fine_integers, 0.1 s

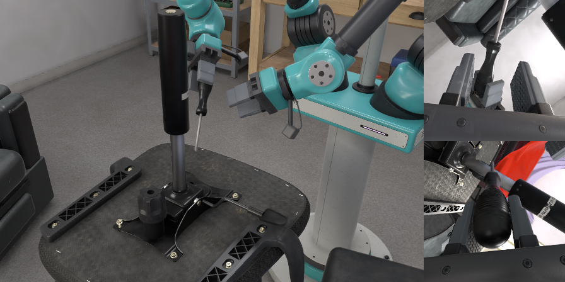R 658 -119 1039, 65 53 -54, 6 67 74, 33. L 665 -1 1027, 49 -75 -45, 68 -1 74, 45. Camera 1319 519 1450, -63 -57 -53, -67 74 0
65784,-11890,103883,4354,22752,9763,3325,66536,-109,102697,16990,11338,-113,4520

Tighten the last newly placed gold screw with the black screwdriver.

66246,-16308,103065,6928,22254,8487,5,67822,1081,102243,17461,13652,324,4670
